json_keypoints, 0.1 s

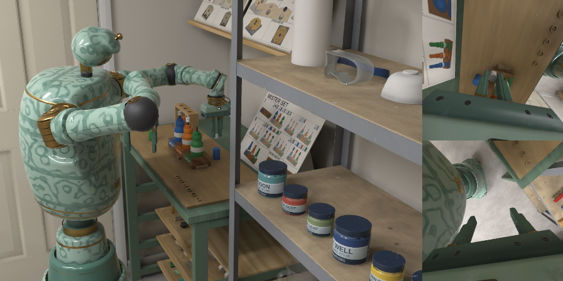R 267 -70 233, 1 -2 -100, 100 2 1, 74. L 459 309 161, 1 -1 -100, -84 -54 -1, 17. Base. Camera 742 -1672 873, -14 93 -35, 99 15 0
{"right": {"points": [266.0, -67.9, 353.4, 219.9, -71.6, 233.0, 314.1, -69.3, 233.8]}, "left": {"points": [457.3, 309.9, 281.4, 443.2, 298.9, 161.3, 474.2, 318.7, 161.5]}, "base": [0.0, 0.0, 0.000]}

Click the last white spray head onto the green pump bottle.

{"right": {"points": [265.6, -67.7, 353.5, 219.7, -71.6, 233.1, 313.9, -69.3, 234.0]}, "left": {"points": [417.4, 328.2, 308.7, 404.2, 318.8, 188.8, 429.3, 334.9, 188.5]}, "base": [0.0, -0.1, 0.000]}
